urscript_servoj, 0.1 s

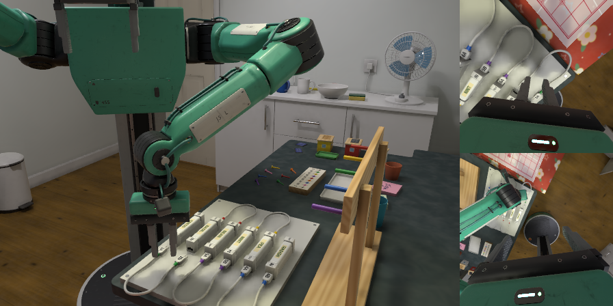R joints 116 19 -87 96 -64 98 -100, 502 -3 1220, 0 0 -100, 0 -100 0, 110. L joints 93 22 -120 93 91 -62 66, 586 88 826, 1 0 -100, -7 -100 -1, 26. Torso joints 639. Camera 1241 130 1265, -93 13 -34, 14 99 0
servoj([2.0224, 0.3275, -1.5138, 1.6810, -1.1207, 1.7165, -1.7420]) # right
rq_move(0) # right
servoj([1.6314, 0.3861, -2.0883, 1.6215, 1.5926, -1.0753, 1.1493]) # left
rq_move(195) # left
set_torso([0.639])

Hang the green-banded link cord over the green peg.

servoj([2.0241, 0.3274, -1.5127, 1.6808, -1.1192, 1.7178, -1.7417]) # right
servoj([1.6192, 0.3178, -2.0747, 1.5228, 1.6392, -1.0807, 1.4128]) # left
set_torso([0.638])
